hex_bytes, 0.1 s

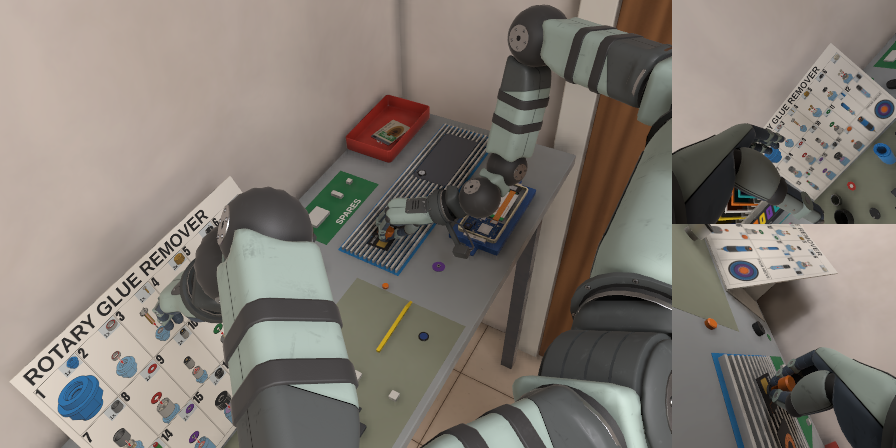R 7 853 796, -41 88 23, -90 -44 8, 0, tips 11 34 103, 20 47 105, 4 41 103, -8 36 47. L -198 549 391, 0 100 0, 84 0 -54, 81, tips 13 10 103, 18 -89 104, 3 -89 105, -11 -90 102. Base. Camera 879, -8 71 70, 99 11 0

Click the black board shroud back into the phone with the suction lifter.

7F78217CD8BB84D801FFF80080080080B80D8078008008008008008008018047FE800800800000800800800800800800800800800800800800800800800
